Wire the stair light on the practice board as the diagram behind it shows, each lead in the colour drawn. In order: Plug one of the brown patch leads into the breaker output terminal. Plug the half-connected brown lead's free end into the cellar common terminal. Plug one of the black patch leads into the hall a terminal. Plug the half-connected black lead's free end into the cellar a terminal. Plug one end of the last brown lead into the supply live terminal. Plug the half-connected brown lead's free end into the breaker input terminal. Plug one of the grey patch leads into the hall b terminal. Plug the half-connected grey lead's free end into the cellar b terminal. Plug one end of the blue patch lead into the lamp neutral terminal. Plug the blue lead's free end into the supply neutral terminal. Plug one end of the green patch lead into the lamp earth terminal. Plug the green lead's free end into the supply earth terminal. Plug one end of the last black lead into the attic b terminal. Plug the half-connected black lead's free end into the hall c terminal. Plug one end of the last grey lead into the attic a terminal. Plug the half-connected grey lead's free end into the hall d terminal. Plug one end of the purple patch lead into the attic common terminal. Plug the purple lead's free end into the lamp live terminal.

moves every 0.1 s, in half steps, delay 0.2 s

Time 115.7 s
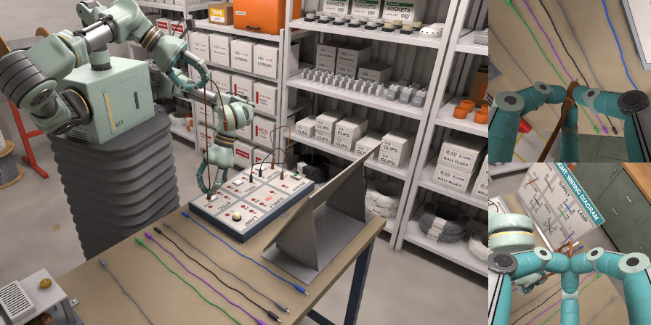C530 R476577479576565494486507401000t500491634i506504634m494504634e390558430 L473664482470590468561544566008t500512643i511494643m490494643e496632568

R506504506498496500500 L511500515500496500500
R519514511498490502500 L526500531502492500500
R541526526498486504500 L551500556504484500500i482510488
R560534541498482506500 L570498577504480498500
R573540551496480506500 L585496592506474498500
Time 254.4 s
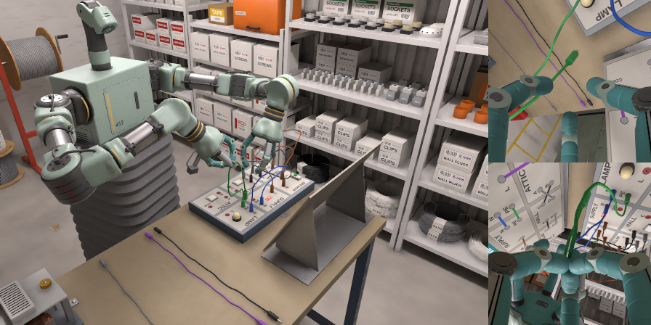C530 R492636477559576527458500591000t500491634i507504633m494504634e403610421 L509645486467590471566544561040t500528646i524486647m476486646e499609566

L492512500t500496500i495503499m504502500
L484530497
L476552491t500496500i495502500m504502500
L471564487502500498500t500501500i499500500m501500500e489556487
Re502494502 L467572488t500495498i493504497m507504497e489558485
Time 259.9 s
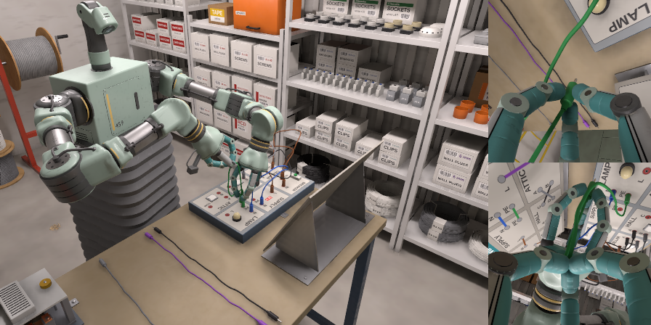C530 R492636477559576527458500591000t500491634i507504633m494504634e403609420 L499667481468590472567543561010t500511648i512493648m488493648e496626564

Li476513482m524513482
Lt500483489m523513483
Lt500483490
hold
Rm509494492
Rt500501497i498499496m502498495
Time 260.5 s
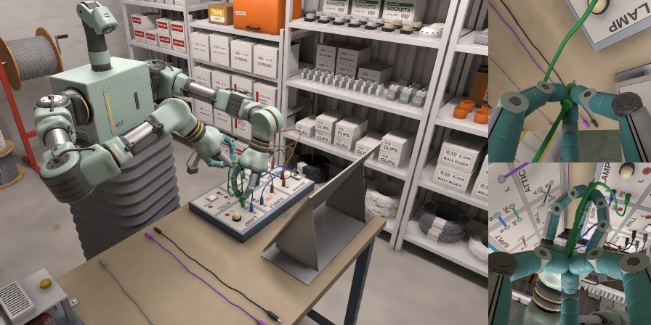C530 R492636477559576527458500591000t500491634i507504633m494504634e403609420 L499667481468590472567543561007t500510645i511495646m490494646e496626564

Rt500488500i510506499m490505498
Rt500480501i518511500m481510499
Rt500481502i518511501m481511501
hold
Rt500496499
Ri502501500 Li475512483
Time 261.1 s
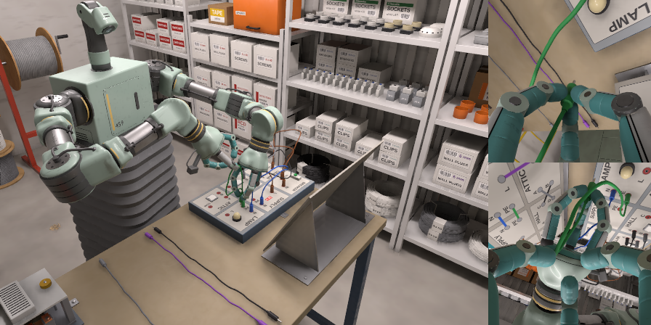C530 R492636477559576527458500591033t500473634i521512633m480512633e403609420 L499667481468590472567543561007t500510645i511495646m489495646e496626564

Rt500500499
R494492500 L498494504
R486484497 L498488506502498500500
R469470489496496500500 L501466514502490500500
R453464484492490502500 L501442524504480498500
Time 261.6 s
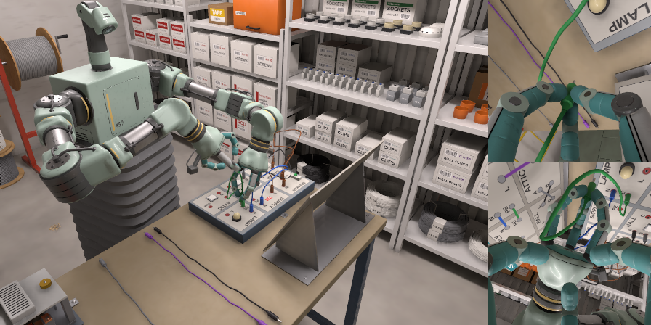C530 R492636477559576527458500591044t500470633i526515633m474515633e403609420 L499667481468590472567543561007t500510645i511495646m489495646e496626564

R441486483480476503500 L504414534504468498500
R433522485466462504500 L504398544506462498500
R431562487454446506500 L507402558506458500500
R431588487450436508500 L512418572506456500500
R433602487450428510500 L516450591506456500500
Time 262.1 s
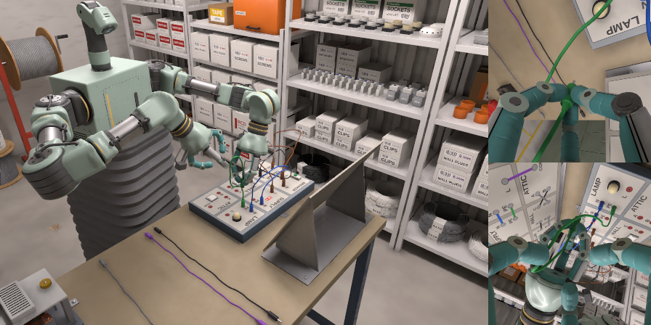C530 R482634474554580526446509584044t500470633i526515633m474515633e396604417 L500654486474592470556540573007t500510645i511495646m489495646e500620570

R433606489451424512500 L521474607508456500500e514506591
R433604489453422512500 L522494617508458500500
R433604491457420514500 L520504617508458500500i475511483m524512483
R437606491461420516500 L517526599506458498500
R443610491465418518500 L512554576508456498500
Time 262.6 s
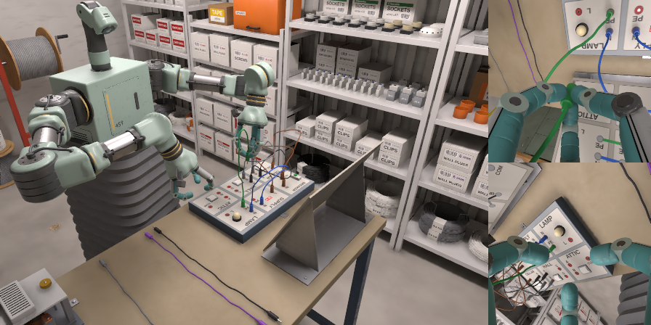C530 R466656470536592517411528535044t500470633i526515633m474515633e391605415 L504643506486594467527535590007t500510645i511495646m489495646e504617589

R456614492469418520500 L506584548508456500500
R466618494473416521500e549520520 L503604530508458500500e489540521
R474616495477420521500e557522525 L501616520506458500500e477580521
R480608497481424521500 L501618518506460498500
R484582499487442517500 L499614516504464498500
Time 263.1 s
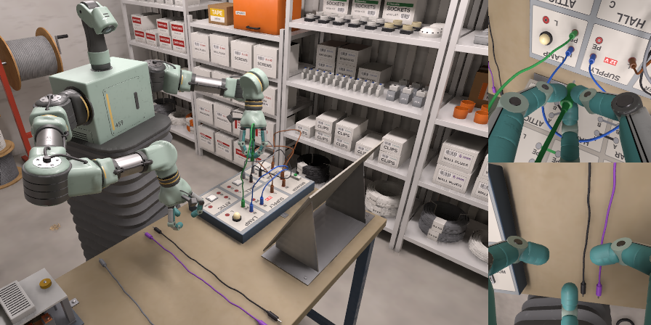C530 R454683468514599508407515468044t500470633i526515633m474515633e395609417 L507657522498595470496530595007t500510645i511495646m489494646e502627605

R488554501492462510500 L499602512504472498500
R492524500496480504500 L496586508
R494508502498492502500 L496574504
L498554500500498498500
L498536500
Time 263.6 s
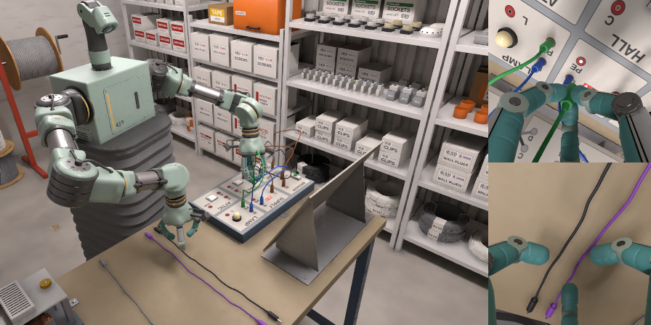C530 R450700467500600501427501432044t500470633i526515633m474515633e404613421 L508682525506596474472527592007t500510645i511495646m489494646e496644608

R500496500 L498518500
hold
hold
hold
hold
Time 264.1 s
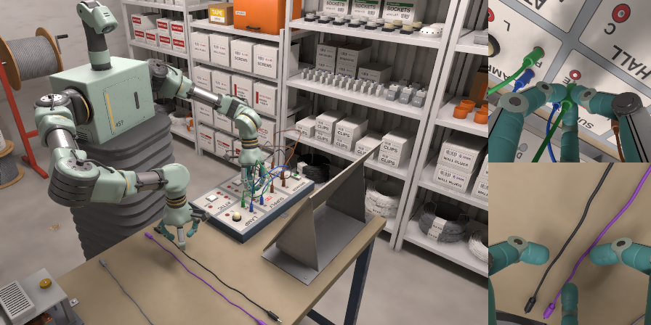C530 R450700467500600500428500431044t500470633i526515633m474515633e404613421 L508690525507596474471527592007t500510645i511495646m489494646e493649609

hold
L500496500
hold
hold
L498496500
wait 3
L498500500
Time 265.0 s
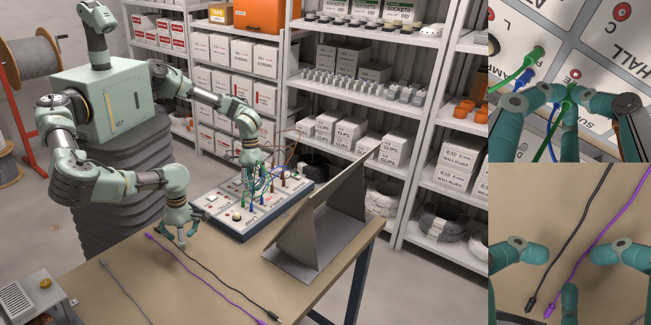C530 R450700467500600500427500431044t500470633i526515633m474515633e404613421 L508690525507596474472527592007t500510645i511495646m489494646e494649608

L498502500t501484490i474511482m525511483
L498506500
L498508500
L498510500
L498510500
L498510500
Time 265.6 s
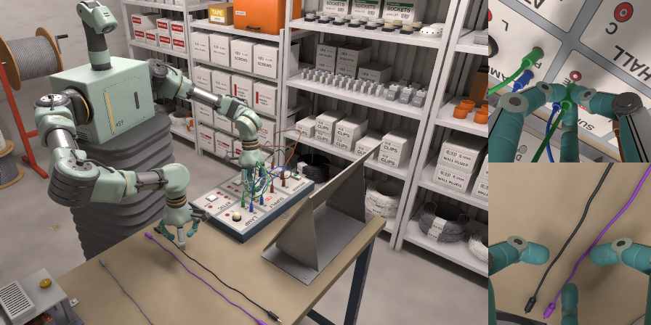C530 R450700467500600500427500431044t500470633i526515633m474515633e404613421 L508692525507596474472527592007t500510645i511494646m490494646e493649608

L498510500
L498510500
L498510500
L498510500
L496510502
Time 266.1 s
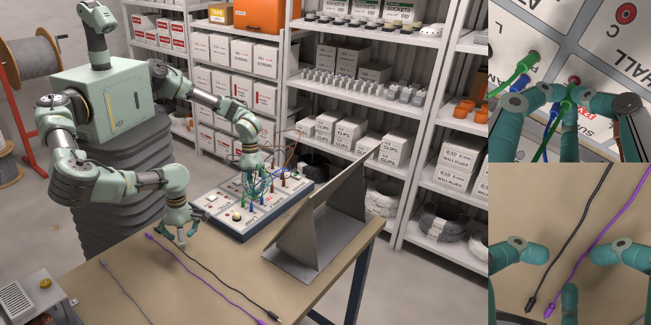C530 R450700467500600500427500431044t500470633i526515633m474515633e404613421 L508694525507596474472527592007t500510645i511494646m490494646e492651608

L496512502
L496514504
L496514504
L496516504t501485491
L496520504
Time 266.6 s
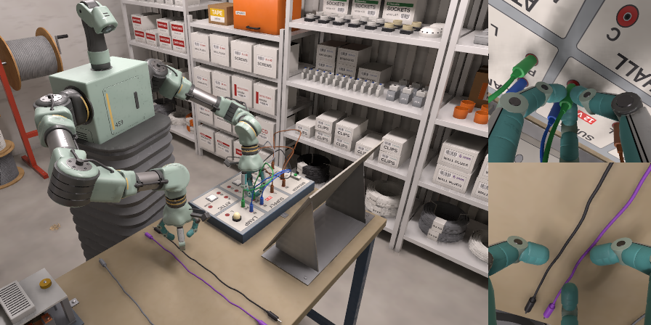C530 R450700467500600500428500431044t500470633i526515633m474515633e404613421 L508696525507596474472527592007t500509645i510494646m490493646e492652608

L496522504
L496520504
L494522506
Lt500484490i477514483m523514483
L496522506
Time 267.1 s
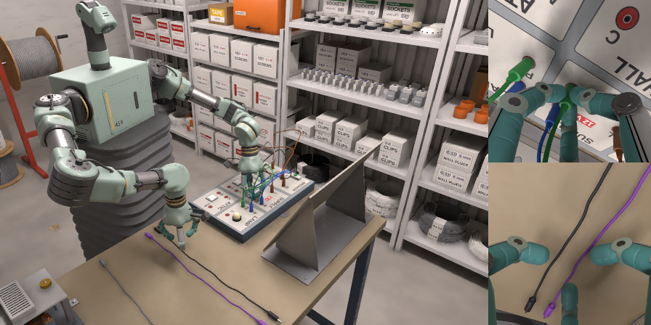C530 R450700467500600500428500431044t500470633i526515633m474515633e404613421 L508698525508596473472528592006t500509644i510493646m490493646e491653609

hold
L496520504
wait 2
R500520500t500507500i496497500m505497500 L496514504t500493496i487508493m512508493
R502542498 L496508504t500501500i499500500m501500500
R502560498i496497500m505497500 L496496504t500502500i501499500m499500500
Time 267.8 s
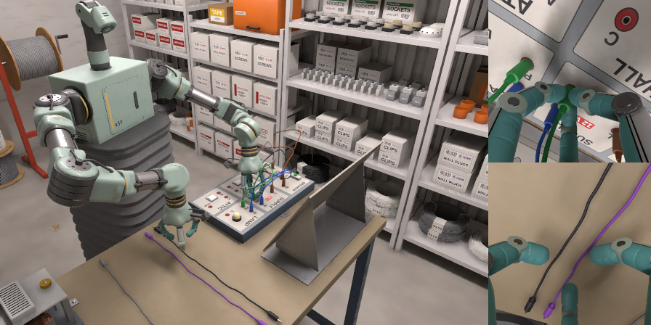C530 R450700467500600500428500431044t500470633i526515633m474515633e404613421 L508698525508596473472528592006t500507643i511493645m490493645e491654609

R502558498t500503500i495498500m505497500 L496478504t500504501i502499500m499499500
R498546500t500503500i495498500m505497500 L494454508t500504500i502499499m498499499
R496528502i495498500m505497500 L493434514t500508501i505497499m495497499
R496512502t500503500i496497500m505497500 L493414518t500509502i506497500m494497500
Rt500504500i496497500m505497500 L493396520i504498501m496498501
